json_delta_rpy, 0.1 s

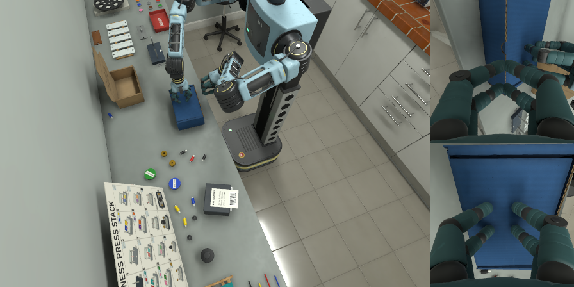R 480 -23 945, 1 0 -100, -100 6 -1, 24, tips 18 -20 131, 19 20 131, -19 20 131, -19 -20 131. L 358 -13 964, 69 -6 -72, 72 -6 69, 0, tips 18 8 127, 19 -2 127, -19 -4 127, -19 7 127. Base. Camera 551 741 1883, -14 -43 -89, -94 34 -2

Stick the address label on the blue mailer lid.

{"right": {"grip": 0.22}, "left": {"thumb": {"thumb_x": 0.0, "thumb_y": 4.6, "thumb_z": 1.1}, "index": {"index_x": 0.0, "index_y": -6.1, "index_z": 3.0}, "middle": {"middle_x": 0.0, "middle_y": -6.5, "middle_z": 3.0}, "ring": {"ring_x": 0.0, "ring_y": 7.1, "ring_z": 3.0}}}
